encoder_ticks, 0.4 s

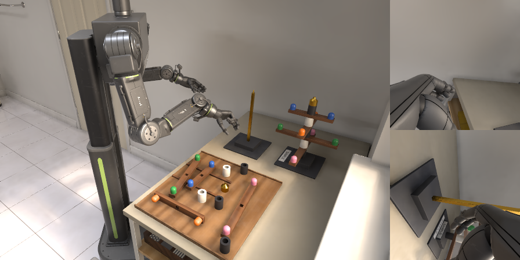R joints 6 11 -42 104 -36 -63 -4, 490 -83 136, 48 -58 -65, 78 63 2, 50, tips 13 8 105, 20 71 105, 5 71 105, -9 33 55, -18 32 50. L joints -40 14 13 134 21 -36 76, 370 260 200, 61 -61 -51, -63 -76 16, 81, tips 13 10 103, 18 -89 104, 3 -90 105, -11 -90 102, -24 -88 86. Torso joints 877. Base. Camera 257 -1151 742, 5 87 -49, 100 -6 -1
2111,2171,1565,3227,1637,1328,2007,50,13,8,105,20,71,105,5,71,105,-9,33,55,-18,32,50,1595,2212,2193,3575,2285,1642,2914,81,13,10,103,18,-89,104,3,-90,105,-11,-90,102,-24,-88,86,877,0,0,2048

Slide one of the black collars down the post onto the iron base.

2100,2207,1674,3293,1878,1278,2011,50,13,8,105,20,71,105,5,71,106,-9,33,55,-17,32,50,1595,2211,2194,3576,2285,1641,2914,81,13,10,103,18,-89,104,3,-90,105,-11,-90,102,-24,-88,86,877,0,0,2048
